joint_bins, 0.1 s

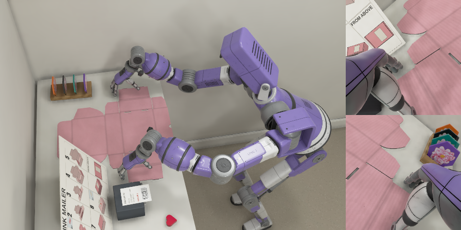R joints 89 26 4 73 18 -103 -6, 633 -393 29, -18 2 -98, 98 -12 -18, 96, tips 15 -12 123, 21 106 124, 4 106 125, -13 107 122. L joints 121 19 -77 63 65 -77 37, 689 71 31, -17 2 -99, -98 12 17, 96, tips 15 12 123, 21 -106 124, 4 -106 125, -13 -107 122. Torso joints 290. Base. Camera 824 1065 1559, -18 -62 -76, -96 27 1

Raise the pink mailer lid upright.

127 128 128 128 128 129 128 255 128 128 128 128 128 128 128 128 128 128 128 128 127 128 128 128 127 129 128 255 128 128 128 128 128 128 128 128 128 128 128 128 128 128 128 128
